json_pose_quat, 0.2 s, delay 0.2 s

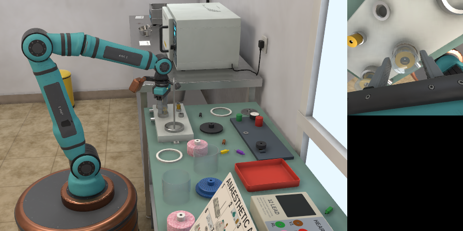R 420 171 74, 0 0 -100, -20 -98 0, 59. Base. Camera 685 -1605 849, -11 90 -41, 99 11 -1
{"arm": {"position": [0.420, 0.171, 0.074], "rotation": [0.001, -0.995, 0.101, 0.000], "gripper": 0.059}, "base": [0.000, 0.000, 0.000]}

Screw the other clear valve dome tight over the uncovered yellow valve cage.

{"arm": {"gripper": 0.047}}
